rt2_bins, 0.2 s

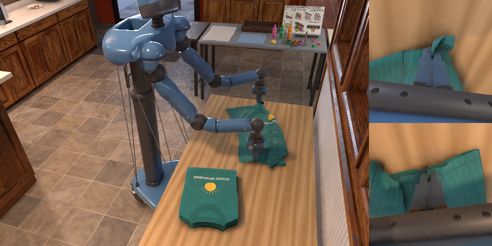R 636 -190 841, 5 0 -100, -100 1 -5, 4. L 594 413 841, 4 0 -100, 100 -8 4, 4. Base. Camera 686 -1541 2034, -27 77 -58, 95 30 -4

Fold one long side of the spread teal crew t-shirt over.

0 126 118 141 128 122 128 252 131 124 141 127 121 131 251 128 128 128
